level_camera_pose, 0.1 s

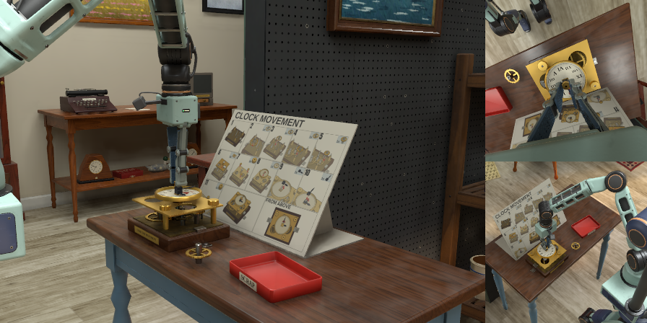R -145 257 1146, 0 100 1, -52 -1 85, 17. Base. Camera 395, 0 19 98, 100 -1 0
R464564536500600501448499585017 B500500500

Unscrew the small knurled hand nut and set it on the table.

R464564536500600501448499585030
